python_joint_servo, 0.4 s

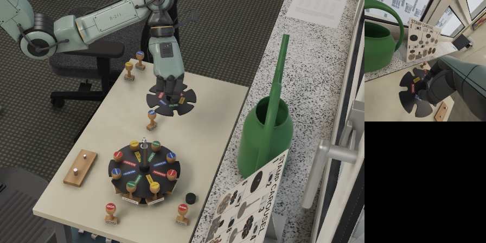R joints -37 26 88 -39 -108 74, 600 244 959, 0 1 -100, 63 -78 -1, 12, tips 19 34 149, 21 76 150, 9 54 76, -13 52 67. Torso joints 724. Camera 1156 -827 2032, -31 64 -70, 88 47 4
arm.servo_j([-0.650, 0.449, 1.532, -0.675, -1.881, 1.299])
arm.gripper.move(0.012)
arm.move_thumb(0.019, 0.034, 0.149)
arm.move_index(0.021, 0.076, 0.150)
arm.move_middle(0.009, 0.054, 0.076)
arm.move_ring(-0.013, 0.052, 0.067)
torso.move(0.724)

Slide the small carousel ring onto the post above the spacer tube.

arm.servo_j([-0.477, 0.414, 1.609, -0.654, -1.815, 1.150])
arm.gripper.move(0.000)
arm.move_thumb(0.020, 0.043, 0.147)
arm.move_index(0.022, 0.068, 0.147)
